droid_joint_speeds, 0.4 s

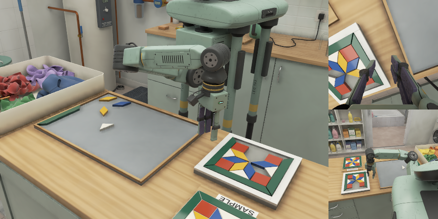R joints 9 110 -72 107 -66 100 120, 511 334 75, 1 1 -100, -27 -96 -1, 40. Torso joints 574. Base. Camera 1187 822 576, -62 -64 -46, -72 69 1

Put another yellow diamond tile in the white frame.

[0.82, -0.13, 0.26, 0.43, 0.09, 0.10, -0.87, 0.67, 0.000, 0.000, 0.000, 0.000]
